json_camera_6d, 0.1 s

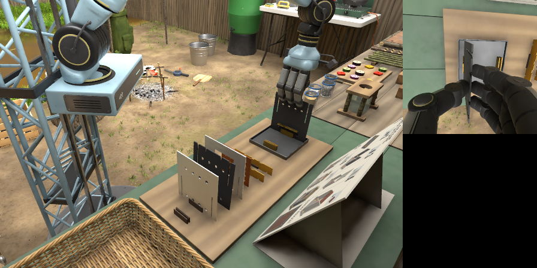R 312 -122 994, -9 88 47, -70 28 -65, 0, tips 0 -11 175, 30 9 178, 0 9 177, -30 9 177. Camera 610, 1 -84 -55
{"arm": {"position": [0.312, -0.122, 0.994], "rotation": [0.706, 0.385, -0.595, -0.703, 0.278, -0.654], "gripper": 0.000, "thumb": [0.000, -0.011, 0.175], "index": [0.030, 0.009, 0.178], "middle": [0.000, 0.009, 0.177], "ring": [-0.030, 0.009, 0.177]}}

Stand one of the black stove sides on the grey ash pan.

{"arm": {"position": [0.312, -0.121, 0.994], "rotation": [0.705, 0.385, -0.595, -0.704, 0.278, -0.654], "gripper": 0.000, "thumb": [0.000, -0.013, 0.175], "index": [0.030, 0.011, 0.178], "middle": [0.000, 0.011, 0.178], "ring": [-0.030, 0.011, 0.178]}}
